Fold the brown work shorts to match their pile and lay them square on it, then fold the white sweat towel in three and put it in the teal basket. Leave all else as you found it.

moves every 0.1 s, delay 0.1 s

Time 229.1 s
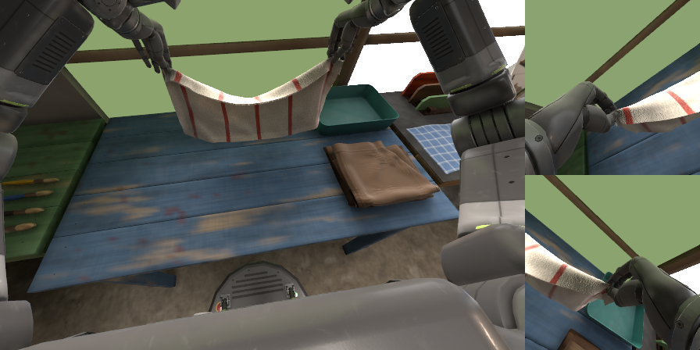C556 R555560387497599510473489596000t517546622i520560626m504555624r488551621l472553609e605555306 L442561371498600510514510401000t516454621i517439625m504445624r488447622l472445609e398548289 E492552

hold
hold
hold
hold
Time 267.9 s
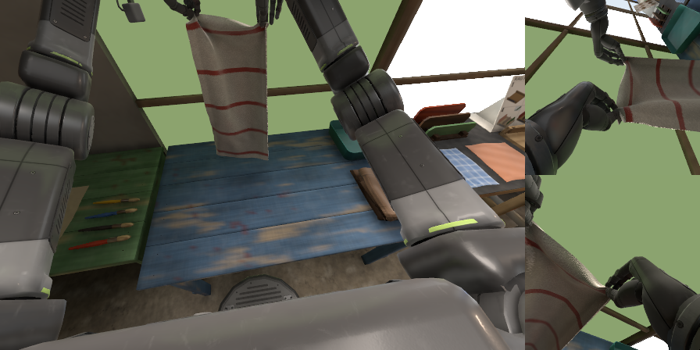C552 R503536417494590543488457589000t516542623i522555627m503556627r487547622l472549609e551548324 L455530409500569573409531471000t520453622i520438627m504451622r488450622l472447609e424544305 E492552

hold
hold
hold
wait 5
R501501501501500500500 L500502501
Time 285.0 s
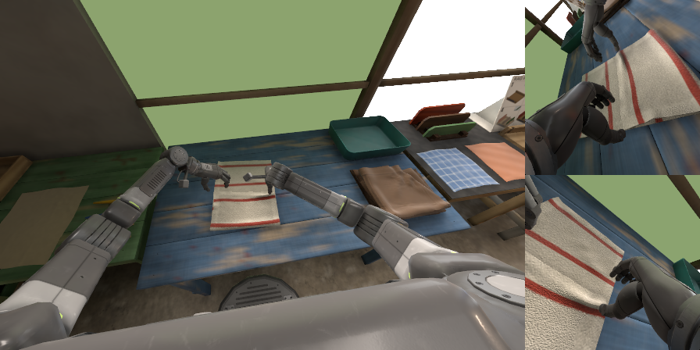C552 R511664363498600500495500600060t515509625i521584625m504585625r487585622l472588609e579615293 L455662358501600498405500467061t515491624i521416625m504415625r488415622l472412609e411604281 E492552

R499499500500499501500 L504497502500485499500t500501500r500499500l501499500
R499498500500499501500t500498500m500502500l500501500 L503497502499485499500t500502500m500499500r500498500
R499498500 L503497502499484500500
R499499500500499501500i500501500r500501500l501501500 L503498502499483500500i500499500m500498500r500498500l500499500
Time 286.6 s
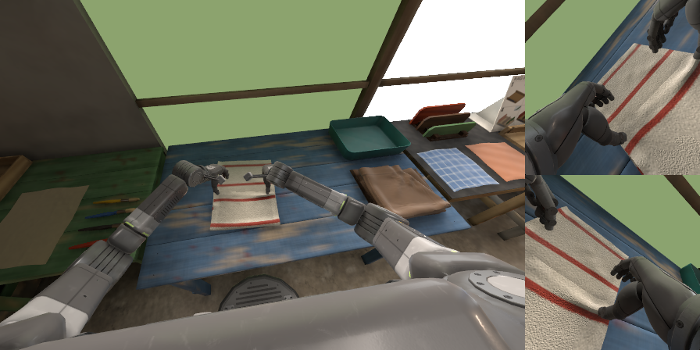C552 R508664364493600501490499599072t515504625i521591626m504590625r487591622l472592608e580614294 L459662362508600499474501403072t515497624i521410625m504409625r487409622l472408608e412614269 E492552

R498500500 L502503499501485499500r500499500
R499500500500499501500i500501500r500501500 L501503500501486499500t500501500i500499500
R499499500 L501503499500488500500
R499500500500500501500 L501503499500490500500
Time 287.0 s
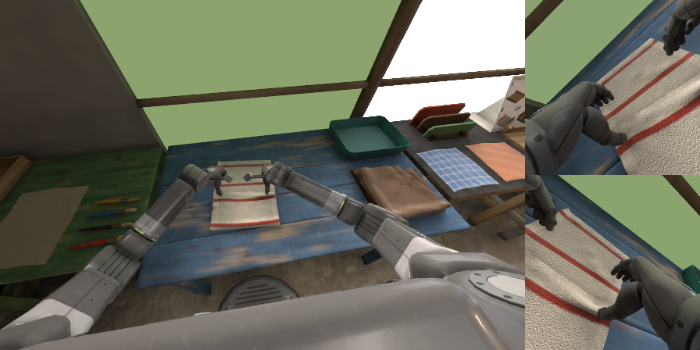C552 R507665365492600501488498599074t515502625i521591626m504591625r487592622l473592608e579614294 L460664362509600501494502400074t515498624i521409625m504409625r487408622l472406607e415617268 E492552

R499502500l500502499 L501504499500494500500l500501500
R498504500 L501506499
R498507500 L501507500l500501501
R498509499 L500509499l500501501
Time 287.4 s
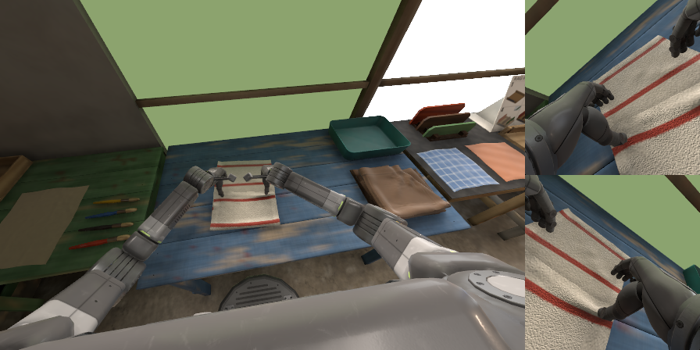C552 R506666365491600501489498599074t515502625i521592626m504591625r487592622l473591609e579614294 L460666362509600502502502400074t515498624i521408625m504409625r487408622l472407607e418619267 E492552

R499509499 L500509499
R499508500 L500507499l500499500
L501504499
hold
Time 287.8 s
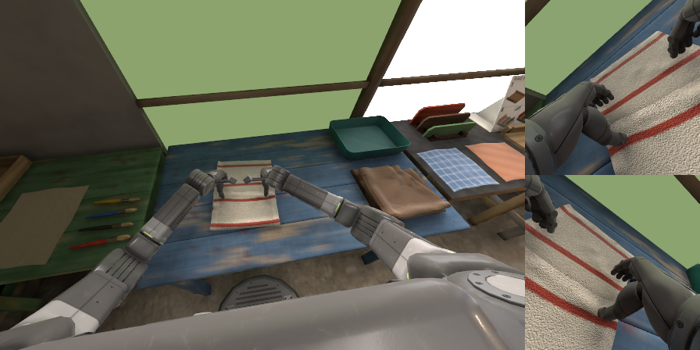C552 R506670365491600501489498599074t515502625i521592626m504591625r487592622l473591609e577615293 L460670362509600502501502400074t515498624i521408625m504409625r487408622l472408608e419620266 E492552

R500499499
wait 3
R500499499 L500500499
R500501499 L500501499
R500502499 L500503499
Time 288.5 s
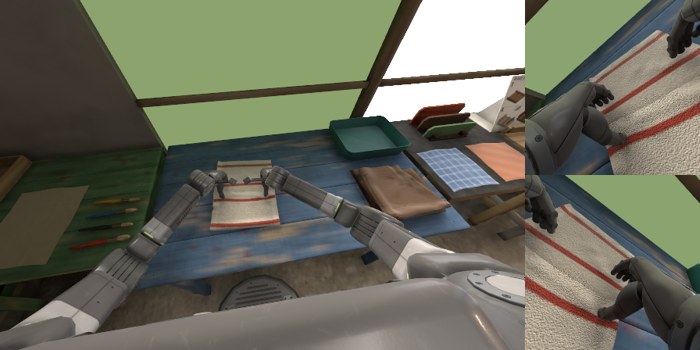C552 R506670365491600501489498599074t515502625i521592626m504591625r487592622l473591609e577615293 L460671362509600502501502400074t515498624i521408625m504409625r487408622l473408608e419620266 E492552

R500503499 L501503500
R500503499 L501503499
R500504499 L501503499
R499504499 L500504499
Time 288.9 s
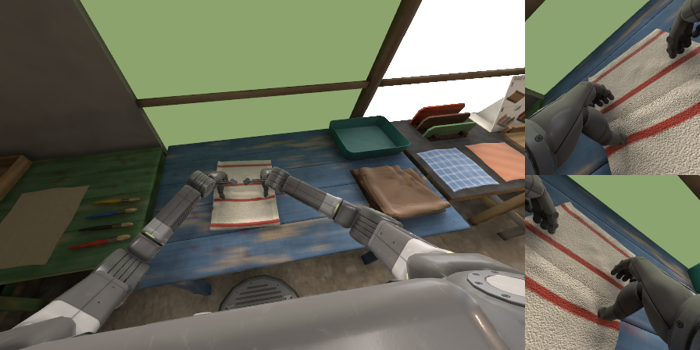C552 R506672365491600501489498599074t515502625i521592626m504591625r487592622l473591609e577616293 L460672362509600502501502400074t515498624i521408625m504409625r487408622l473408608e420620266 E492552

L500504499
hold
hold
R500503499t501500499 Lt501499501
hold
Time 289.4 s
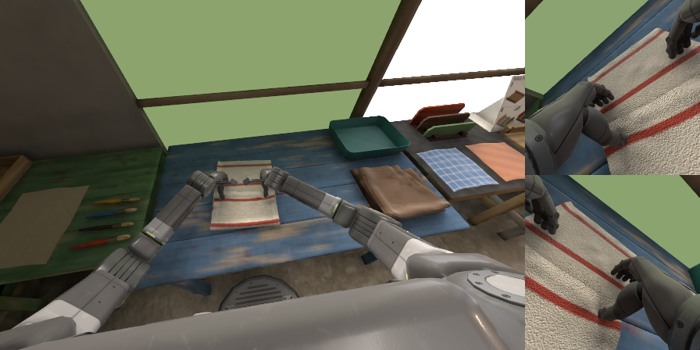C552 R505672365491600501489498599075t514502625i521592626m504591625r487592622l473591609e576616294 L460672362509600501501501400075t514499624i521408625m504409625r487408622l473408608e420620267 E492552

Lt502499501
hold
Rt502501501 L500504499
hold
Lt502499500
R500503499
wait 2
R500503499500500500500t503501501 L500503498500500500500
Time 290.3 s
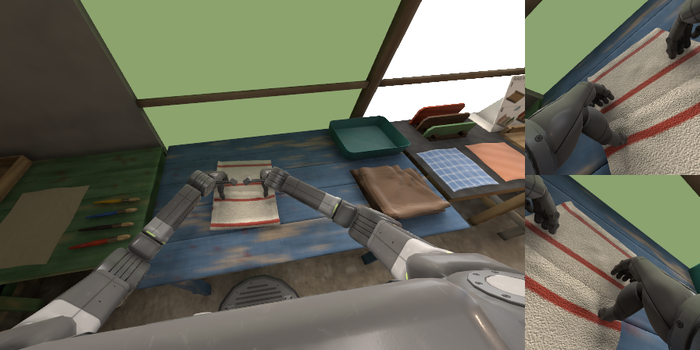C552 R505672366491600501488498599075t514502624i521592626m504591625r487592622l473591609e576616294 L460672363509600501501501400075t514499624i521408625m504409625r487408622l473408608e420620268 E492552

R500503499499500500500 L500504498498500500500t503498500
R500503500498500500500 L500504499498500500500
R500503499498500499500m501501500 L500503499498500500500
R500503499t502500500m501500500r501499500l499501500 Lm500499501
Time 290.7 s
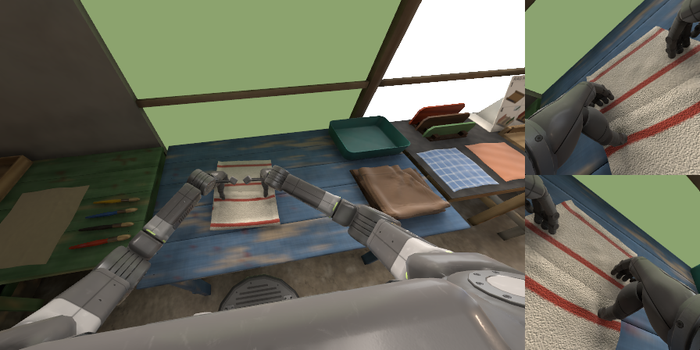C552 R506672366492600498488501599075t515502625i521592626m504591625r487592622l473591609e576615294 L460672362509600499501499400074t515498624i521408625m504409625r487408622l473408608e420620268 E492552

R500503499500500500500t501504500i500498500m500498500r501494500l499497501 L500503499r500499500
Rt500509500i500495500m500497500r500494500
Rt500511500i500494500m500497500
Rt500508500i500496500m500496500r500497500l500498500 L500504499t501499500
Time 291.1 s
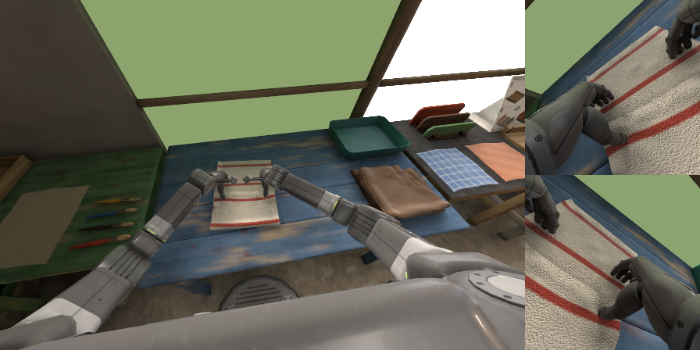C552 R506672366492600498488502599070t515504625i521588626m504590625r488587622l472588610e575615295 L460672363509600498501498400074t516498624i521408625m504409625r487408622l473408608e421619269 E492552

Ri500498500m500496500r500496500l500497500
Rt500503500m500496500r500495500l500496500 Lr500499499
Ri500499500 Lm500498501
Rt500502500l500498500
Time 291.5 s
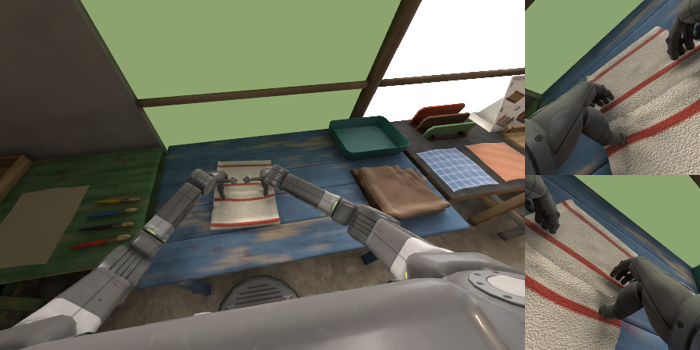C552 R505672366492600497488502599064t515507624i521586626m504586625r487582622l472584610e575615295 L460672363509600499501499400074t516498624i521408625m504409625r487408621l473408608e421619269 E492552

Rr500498500 Lr500500501
Lt500498501r500501501
R500503498t500501500m500499501r500499500 L500504498t500497500i500502500m500501500r500503500l500501500
Rt500499500i500502500m500501501r500504500l500504500 L500504497t500496500
R501503497t501500500r500507500l500506500 L500504496t500499500r500504500l500503501
R501504496t500499500m500502500r500507500l501503500 L500504496t500485501i500509501m500505500r500507500l499503500
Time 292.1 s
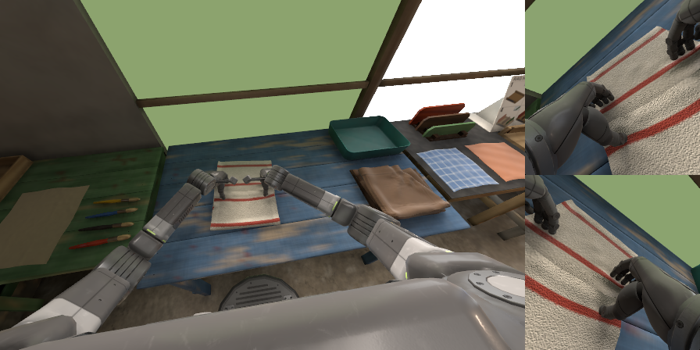C552 R505672366492600498488501599064t515507624i521586626m504586625r487582622l472585610e575615295 L461672362509600499501499400073t515498624i521410625m504409625r487410621l473412609e421620268 E492552

R501504495t500504500i500498500m500499500r500498500l500497500 L500504495t501470498i500516500m500510500l499502500
R501503495t500508500i500496500m500497500r500494500l500495500 L500504495t503456492i499523498m500514499r500505500l499501499
R501504495t501516499i500491500m500494500 L499504496t503459488i499522496m500515498r500506500l499503499
R501504496t502526496i500486499m500491499r500496500l500497499 L499503497t502477492i500517496m500516498r500511500l499507498
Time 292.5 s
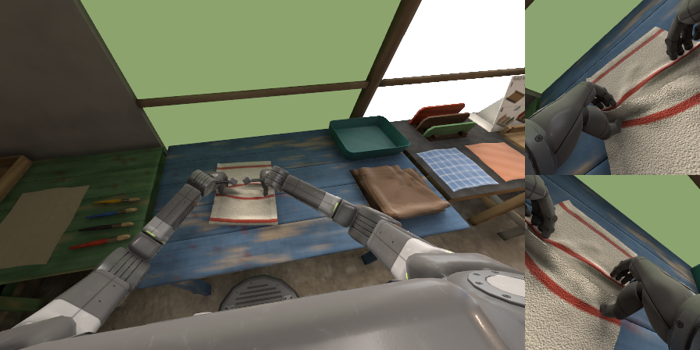C552 R505672364492600498488501599055t515513624i521583626m504584625r488581622l472583610e576616294 L461673361509600498501498400015t517458619i520433624m504422624r488418621l473418611e420620268 E492552

Rt502530494i500483498m500489499r500496500l500496499 L499502496t500494497i500508498m500511499r500508500l500508498
R502503497t501519496m500490499r500492500l500493500 L499502496t499510504i500498501m500502501r500501500l500500499
R502503496t500506499i500494499r500494500l500495500 L499502496t498522506i500491502m500496501r500498500
R502502495t499491503i500502501m500500501r500499500l500499500 L499502495t498528506i501486502m500493501r500496500l500495500
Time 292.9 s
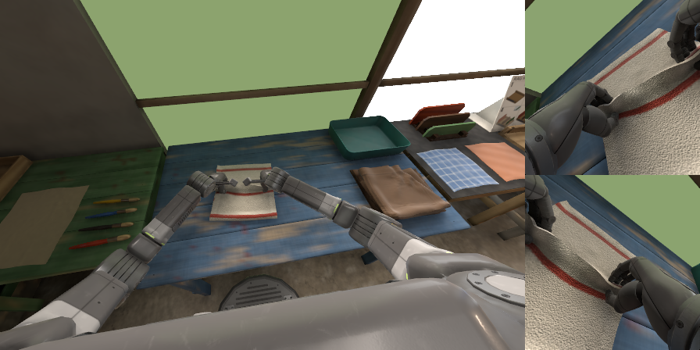C552 R506673363492600498488501599018t517538620i521569624m504573624r488574622l472576609e576616293 L461673360509600499501499400018t517464621i520432624m504428624r488424621l473422609e420620266 E492552

R502502495t499482504i500506501m500503501r500502500l500502500 L499502495t498522504i501492501m500496502r500500501l500499500
Rt499481504i500507501m500503501r500503500l500503500 L499503495t498518502i500496500m500497501r500500501
R501503496t499485502i500503500m500500501r500499500l501500500 Lt499510501i500501500m500501501r500503500l500503500
R501504496t499489502i500501500m500499501r500499500l500499500 L499504495t500502500i499500500m500500501l500501500
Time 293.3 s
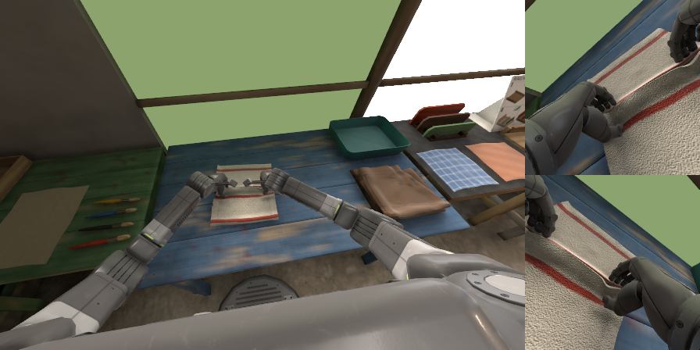C552 R506673363491600498488501599035t516525623i521575625m504575625r488576622l472578609e577616293 L461672359509600499501499400044t515483624i521424625m504423625r488423622l473421609e419620266 E492552

R502504495t499497501m500500501r500496500l500496500 L499504495t501486498i500505499m500503499r500505500l500505500
R502505494t500508500i500496500m500499500r500495500l500495500 L499504494t502471494i500513498m500507498r500504500
R502505494t501520495i500490498m500495498r500496500 L499504495t504460486i500519495m501511497
R501504495t503532488i499482495m500491497l500497500 L499504496t504466485i499518495m501511497r500503500l500503500
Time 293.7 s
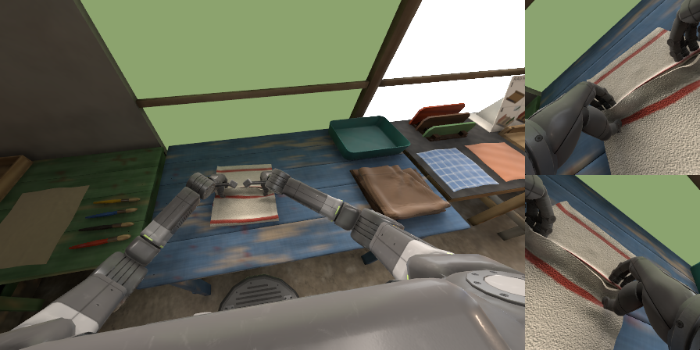C552 R506673361491600498488501599028t516529623i521571625m504574625r488571622l473573609e577617292 L461673358509600498501498400011t517459619i521437623m504428624r488428622l473426609e419621265 E492552

R501504497t504535484i499480494m500489497r500497500l500497500 L499503497t502479490i499513496m500511498r500505500l500506500
R501502497t502523490m500491499r500496500l500496500 L499503496t501485494i500511498m500509499r500505500
R502502496t502520491i500484496m500492499r500496500l500496500 L499503495t502484493i500512497m500509499r500505500l500505500
R502503495m500492499r500496500l500496500 L499504495t501485494r500505500l500504500
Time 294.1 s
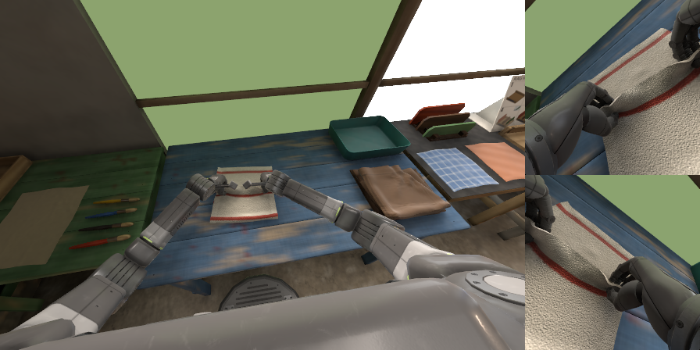C552 R506673360492600498488501599007t517544619i520565624m504567624r488567622l472569609e578617291 L461673357509600499501499400006t517456619i521437624m504432624r488433622l472432609e419621264 E492552

Rt502521490i500481495m500491498r500496500l500496500 L499504495t501484493i500513496m500510498r500504500l500504500
R501504495t502519491i499482495r500496500l500496500 L499504494t501486494r500503500
R501504495t502523488i499480493m500490497r500496500 L499505494t502478488i499517494m500512496l500502500
R502505494t502522488i499480493l500497500 L498505494i499518494r500502500
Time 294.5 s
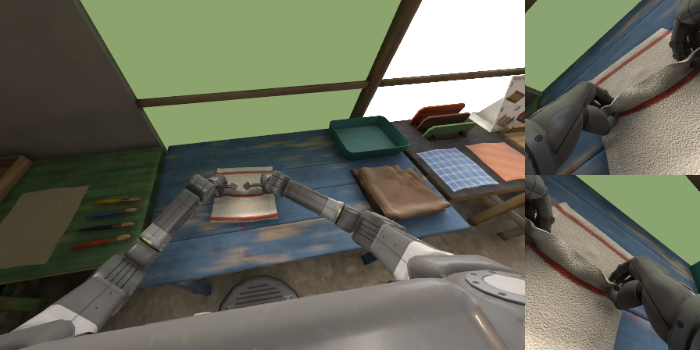C552 R506673360491600499488500599006t517545620i520565625m504565624r488563622l472564609e578617291 L461673357509600499501499400005t517456620i521437624m504433625r488438622l472437609e419621263 E492552

R502505494t503525486i500478492m501490496r500497500 L498505494t502476487i499519493m501512496r500502500l500501500
R502504494 L498505494l500501500
Rm501490496 Lt503475486i499520493m501513496r500502500l500501500
R502505495t502525485 L499505494l500501500
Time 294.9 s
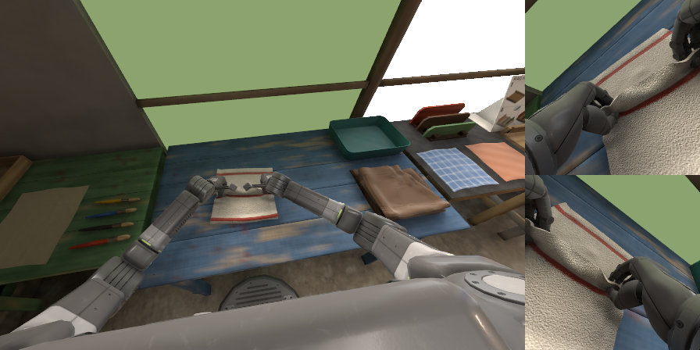C552 R506673359491600499488500599005t518545620i522565625m505565624r488561622l472562609e579617290 L461673356509600499501499400005t517455620i520437624m504434625r488438622l472438609e418622263 E492552

R502505495i498477492m500489496 L499504494r500502499l500501500
R502504494 L498505494t503474485i500521492m500513495r500503499l500501500
L498505495l500501500
R502505496t502526485r500498499l500499500 Ll500501500
